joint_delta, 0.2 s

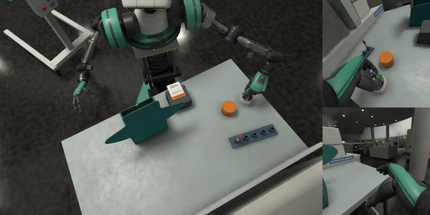R joints -52 12 52 139 69 -19 24, 327 -457 101, 75 26 -61, 57 -73 39, 96, tips 15 -12 123, 21 106 124, 4 106 125, -13 107 122, -28 104 102. L joints 27 49 10 92 78 -93 -25, 490 390 100, -15 -20 -97, -85 53 2, 9, tips 15 -30 124, 16 -63 125, 7 -45 63, -10 -43 56, -22 -41 51. Torso joints 227. Base. Camera 952 -94 1099, -45 2 -89, 23 97 -9

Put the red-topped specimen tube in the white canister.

L502501500500501499501502t500501500i499499500m500501507r500501504l500501503
